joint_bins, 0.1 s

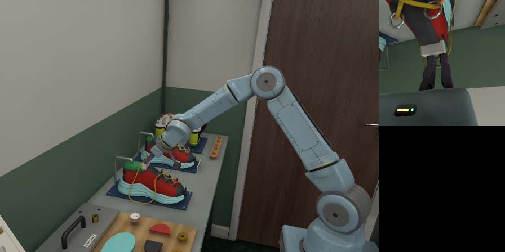R joints 34 39 27 97 -38 12 12, 696 -146 159, 63 -1 -77, 0 100 -1, 12. Torso joints 505. Camera 367 722 630, 19 -92 -33, -97 -22 7

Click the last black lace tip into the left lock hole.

129 126 129 130 128 128 128 69 128
